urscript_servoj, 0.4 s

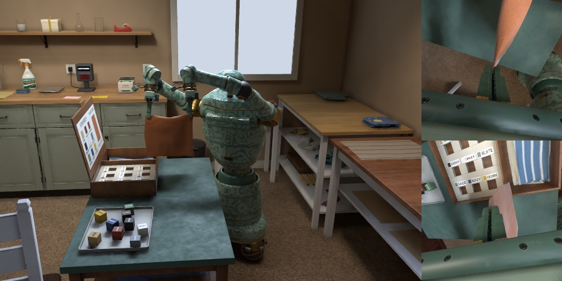R joints 151 36 -108 72 -106 113 -122, 639 -255 309, 29 4 -96, -83 -49 -27, 3. L joints 148 -11 -92 54 163 -135 56, 535 -71 311, 22 14 -97, -84 -49 -26, 3. Torso joints 143. Base. Camera 2198 796 834, -86 -39 -33, -41 91 1
servoj([2.6270, 0.6205, -1.8796, 1.2636, -1.8421, 1.9693, -2.1239]) # right
rq_move(249) # right
servoj([2.5885, -0.1984, -1.6143, 0.9444, 2.8362, -2.3479, 0.9707]) # left
rq_move(248) # left
set_torso([0.143])
set_base([0.000, 0.000, 0.0000])

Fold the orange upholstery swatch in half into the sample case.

servoj([2.6263, 0.6217, -1.8802, 1.2624, -1.8421, 1.9689, -2.1260]) # right
rq_move(245) # right
servoj([2.5879, -0.2029, -1.6147, 0.9372, 2.8369, -2.3498, 0.9691]) # left
rq_move(243) # left
set_base([0.008, -0.026, -0.0001])
